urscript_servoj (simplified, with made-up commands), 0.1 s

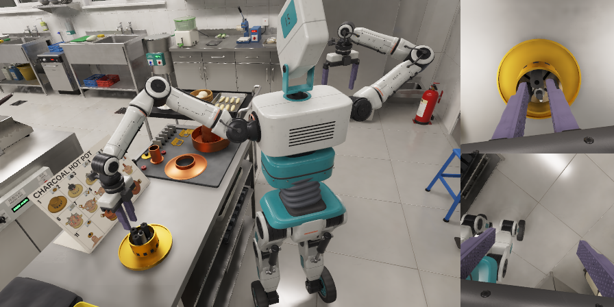R joints -17 115 55 118 -50 107 -131, 300 -310 329, 0 0 -100, 0 -100 0, 128. L joints 153 51 66 91 52 63 -78, -77 677 131, 0 0 -100, 89 -45 0, 29. Torso joints 377. Base. Camera -816 411 859, 81 -13 -57, -21 -97 -8
right: servoj([-0.2916, 2.0078, 0.9531, 2.0521, -0.8792, 1.8654, -2.2805])
right: rq_move(0)
left: servoj([2.6622, 0.8925, 1.1527, 1.5908, 0.9099, 1.0973, -1.3636])
left: rq_move(198)
set_torso([0.377])
set_base([0.000, 0.000, 0.0000])

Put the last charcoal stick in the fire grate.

left: servoj([2.6615, 0.8867, 1.1439, 1.5860, 0.9052, 1.1129, -1.3596])
left: rq_move(184)
set_base([0.000, 0.000, -0.0002])
